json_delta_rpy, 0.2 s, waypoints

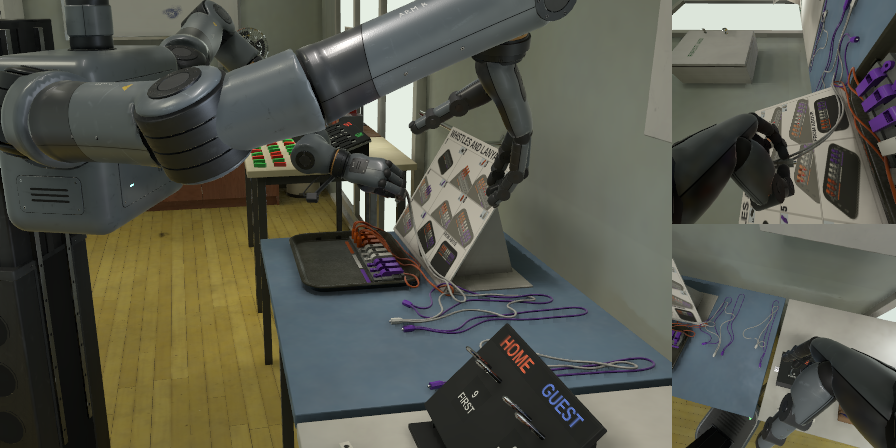R 589 -137 385, -62 24 -75, 78 15 -61, 96, tips 17 -13 122, 29 106 123, 6 107 125, -18 107 121. L 460 514 156, 68 48 -56, -70 65 -30, 0, tips 17 -34 108, 25 -55 109, 6 -44 68, -13 -41 60. Base. Camera 597 -975 558, -18 94 -30, 98 18 -1

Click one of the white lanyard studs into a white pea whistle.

{"right": {"position": {"x": 0.9, "y": -0.6, "z": 0.4}, "rotation": {"roll": -0.2, "pitch": -0.5, "yaw": -0.2}, "thumb": {"thumb_x": 0.0, "thumb_y": 0.1, "thumb_z": 0.0}, "index": {"index_x": 0.0, "index_y": -0.1, "index_z": 0.0}, "middle": {"middle_x": 0.0, "middle_y": -0.1, "middle_z": 0.0}, "ring": {"ring_x": 0.0, "ring_y": -0.1, "ring_z": 0.0}}, "left": {"position": {"x": -71.4, "y": 22.7, "z": -75.1}, "rotation": {"roll": 0.5, "pitch": 0.2, "yaw": 0.1}, "thumb": {"thumb_x": 1.0, "thumb_y": -3.5, "thumb_z": -1.2}, "index": {"index_x": 0.0, "index_y": 2.2, "index_z": -1.1}, "middle": {"middle_x": 0.0, "middle_y": 0.0, "middle_z": -0.4}, "ring": {"ring_x": -0.1, "ring_y": 0.0, "ring_z": -0.4}}, "base": {"forward": 0.0, "left": 0.2, "turn_left": 0.0}}
